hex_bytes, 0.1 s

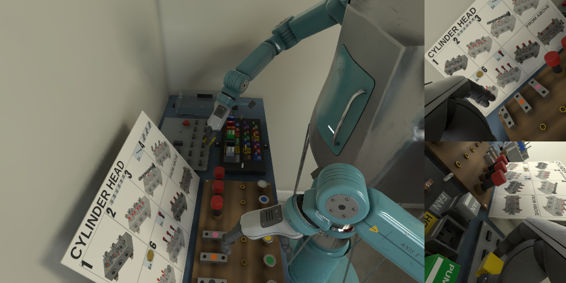R -9 601 730, -30 95 11, -42 -3 -91, 12, tips 16 28 124, 15 65 125, 7 45 63. L 90 500 266, 3 100 0, 100 -3 -8, 96, tips 15 12 123, 21 -106 124, 4 -106 125. Base. Camera 647, 0 64 77, 100 0 0

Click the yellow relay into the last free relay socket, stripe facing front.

7A17EF81C81584B905FFF800800800800800800800800800800800800800800800000800800800800800800800800800800800800
